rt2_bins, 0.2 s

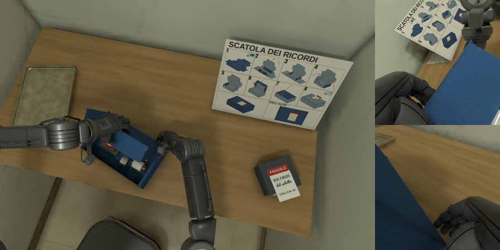R 601 -27 858, -47 36 -80, 82 52 -24, 56, tips 14 4 104, 17 73 106, 3 73 105, -10 74 102, -23 75 92. L 553 76 989, 4 -1 -100, -92 40 -4, 48, tips 14 -8 105, 17 -70 105, 3 -68 105, -10 -64 102, -23 -65 92. Base. Camera 446 -238 1769, 29 17 -94, 48 -88 -1

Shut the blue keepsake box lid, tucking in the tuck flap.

0 128 128 128 128 128 128 87 128 128 128 128 128 128 128 128 128 128 128 128 128 128 128 117 122 117 128 128 128 143 128 128 128 128 128 128 128 128 128 128 128 128 128 128 128 128 128 128
